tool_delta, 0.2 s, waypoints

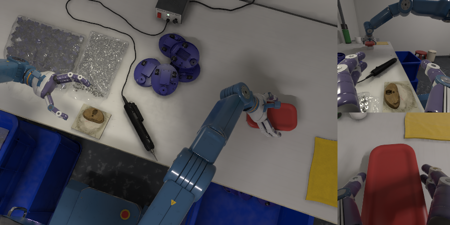R 368 1005 309, 72 69 -6, -10 3 -99, 111, tips 0 -65 145, 12 63 146, -12 62 147. L -305 918 342, 89 -1 -45, -45 2 -89, 112, tips 0 66 145, 12 -64 146, -12 -64 147. Camera 1062, 0 95 31, 100 0 0

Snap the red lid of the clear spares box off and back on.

R500500500500500500498t500501500i500499500m500500499 L500500500500500500501t500500500i500500500m500500500
